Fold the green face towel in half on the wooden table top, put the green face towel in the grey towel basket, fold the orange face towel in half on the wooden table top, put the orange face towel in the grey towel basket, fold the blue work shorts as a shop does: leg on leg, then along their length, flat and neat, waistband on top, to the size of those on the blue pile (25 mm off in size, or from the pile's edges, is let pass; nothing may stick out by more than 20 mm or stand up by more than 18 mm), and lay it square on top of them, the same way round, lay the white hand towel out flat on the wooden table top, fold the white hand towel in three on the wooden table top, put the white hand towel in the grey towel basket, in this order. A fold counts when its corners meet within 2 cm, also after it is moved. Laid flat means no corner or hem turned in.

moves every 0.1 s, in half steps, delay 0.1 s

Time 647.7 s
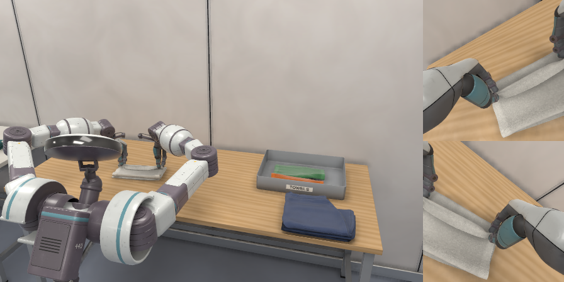C523 R421729722492598483514518597000t523551652i530571654m506569653e491671611 L364731730503598481486482403002t523451652i530430654m506429654e277655634

R504510505514500498500 L500508503514500498500
R499510504514500498500t500511496i499490497 L502508504514500498500t500487496i499510497
R500506503511500498500t500510497i499491497m500498500 L502506504512500497500t500490496i499508497m500504498
R499502502510500500500t500509497 L503502502511500498500t500491497
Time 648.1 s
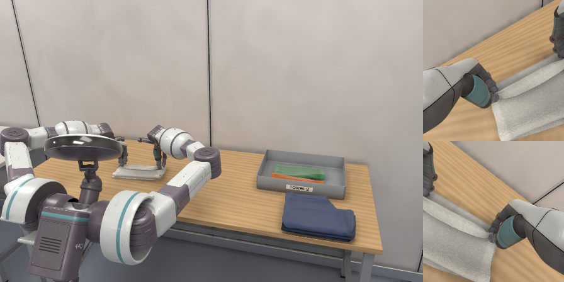C523 R422731724494600495515506599000t523551652i530572654m506569653e494673610 L365732732504600493486494401002t523451652i530429654m506429654e275655632

R502500501510500500500t500505498i500493498m500500501 L499500502510500500500t499494498i500506498m500502499
R500500503511500498500t499498500i500498499m500503501e509494494 L500498503508500499500t499501500i500501500m501500500
R502500504510500497500t499492501i500502500m500505501 L500498503510500497500t499506501i500497500m500497500
R499500504508500499500t499493502 L500500503510500497500i500498500m500498500
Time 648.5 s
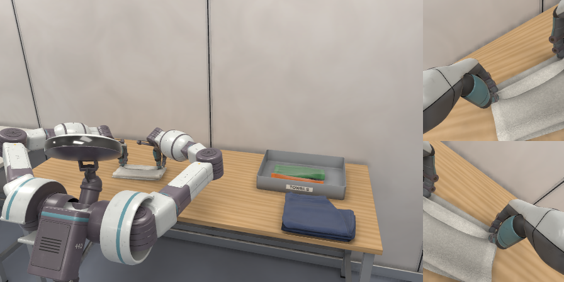C523 R422731725495600502515499599000t522550652i530571654m506569654e496673609 L365732732505600500485501401002t523452652i530429654m506429654e273656631

R499500504508500499500t499489502i500506501m500506501 L499502504511500498500t499509501i501494500m500495500
R501498506510500500500t500496501i500503501m500502501 L501500506510500500500t499504500i500498500m500498500
R502498507511500498500t500495500i500505500m500504500 L501498506508500499500t500505500i500495500m500496500
R501500506508500499500t501500500i500501500m499500500 L502498507508500499500t500501500i500499500m500499500
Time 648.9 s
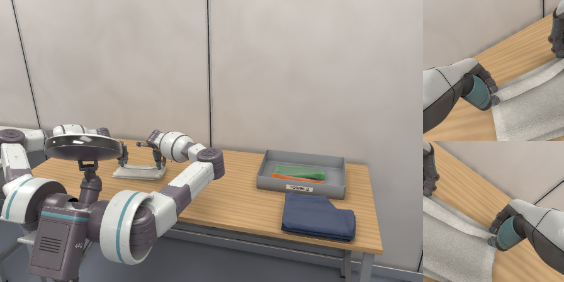C523 R422731726496600509514492599016t521540654i530576655m506576655e497673608 L365732734506600507485508401015t521460653i530425654m506425654e271656630

R501500506508500499500t500497500i500503500m500504500 L500498507510500497500t500504500i500495500m500495500
R501500508508500499500t500499500i500501500m500501500 L500500507510500497500t500502500i500498500m500498500
R503500512506500499500t500496500i500504500m500504500 L502500511t500505500i500495500m500495500
R503500517503500500500t500499500i499500500m500500499 L503500517503500500500t500502500i500499500m500498500
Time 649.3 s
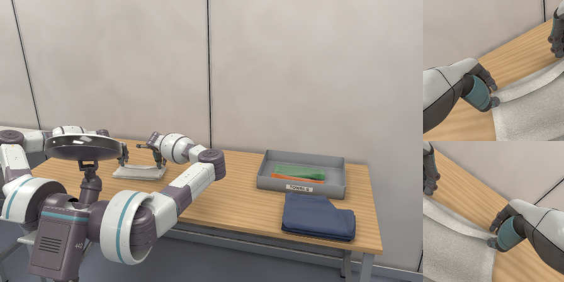C523 R422731728497599515514486598020t521538654i530578655m506578655e498673607 L366732735508599514486515402022t521463653i530421654m506421654e270657630

R504502518t500497500i500503500m500504500 L503500520t500504500i500496500m500496500
R504502518t500499500i500501500m500501500 L501502518502500501500t500501500i500498500m500498500e509510509
R501500518t500496500i500504500m500504500 L503500520t500502500i500497500m500497500e510508507
R501500518503500500500t500499500i500501500m500501500 L503500520t500502500
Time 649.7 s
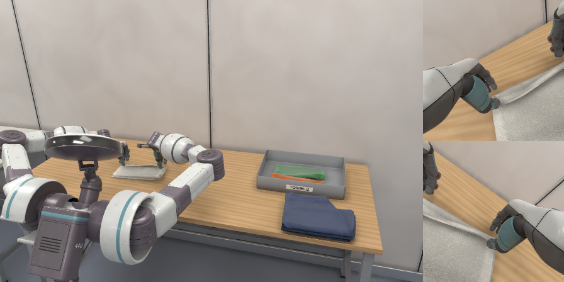C523 R423731731497599516514485598025t521535654i530581655m506581654e497674608 L366732739508599515485516402029t521467653i530418654m506417654e272658631

R500504517t500496500i500503500m500503500 L504500518t500503500i500498500
R503500520t501499500i500501500m500501500e488496506 L503498520m500499500
R503500520t501497500i500503500m500503500 L503500517t501502500m500499500
R504500518t501500500i500501500m500501500 L501500518t501502500i500498500m500498500
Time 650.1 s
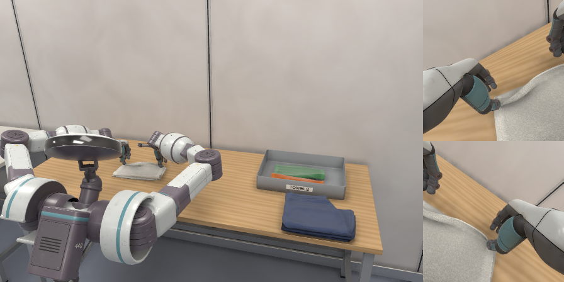C523 R423731735497599517514484598031t521532654i530584655m506583654e494674610 L367732743507599515485516402033t521469653i530415654m506416654e274658633

R503502517t500498500i500502500m500502500 L504502518503500500500t501502500i500499500
R503500520t500499500 L504502518t501502500i500498500
R503500520503500500500t500497499i500502500m500502500 L501502518
R504498518 L501498518t500501500m500499500
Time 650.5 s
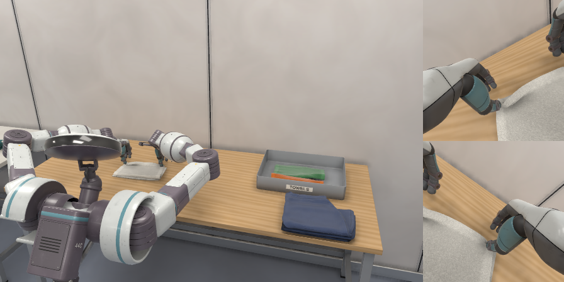C523 R424731739497599517514484598035t521531654i530585655m506585654e492675611 L367732747508598516485517403037t522472653i530414654m506414654e277658634

R502490514 L503488517
R500476510 L503478510t499499500
R499468502503500500500 L501468498503500500500
R499466492506500499500t500501501e512478494 L498466489506500499500
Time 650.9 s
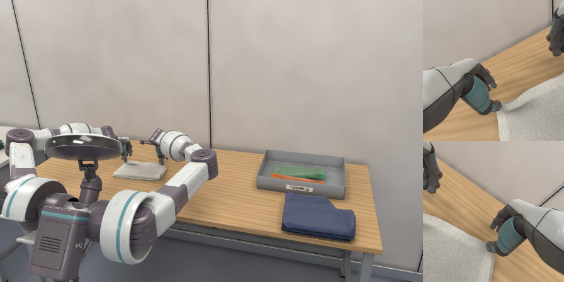C523 R424729742497598518514483597038t521528653i530587655m506587654e490675612 L368730750508598516485517403039t522472653i530413654m506413654e279657635

R499468484506500499500 L496466485507500498500t500499500
R497468483506500499500 L496470485507500498500
R498468486506500499500 L497468488506500499500
R498472486506500499500 L499472487506500499500
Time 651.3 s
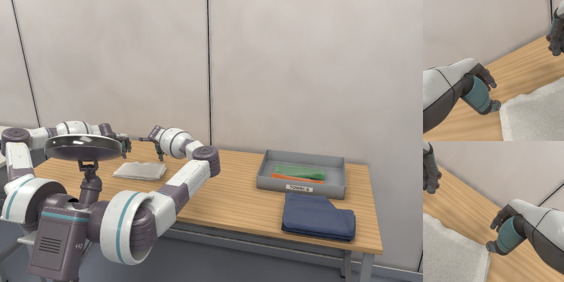C523 R424722740498598522514479597037t521529654i530587655m506587654e493671610 L367723748509597521486522403038t521471653i530413654m506413654e275656633

R499480492 L500482490
hold
R499500502500500500500
hold
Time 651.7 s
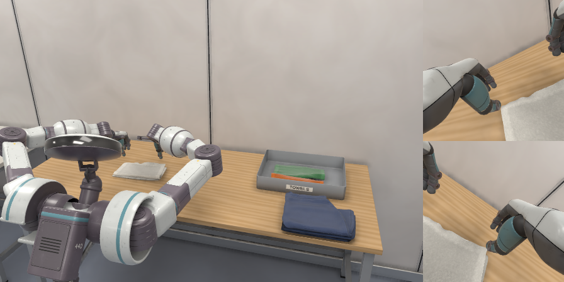C523 R424717738498597525514476596037t521529654i530587655m506587654e495669609 L367719746509597523486524404037t521471653i530413654m506413654e273654631

hold
hold
R501504496493498500500t500498500i500502500m500502500 L499500494499500502500t500502500i500499500m500498500
R501508491484498501500t500499500i500501500m500501500 L499502492496502502500i500498500
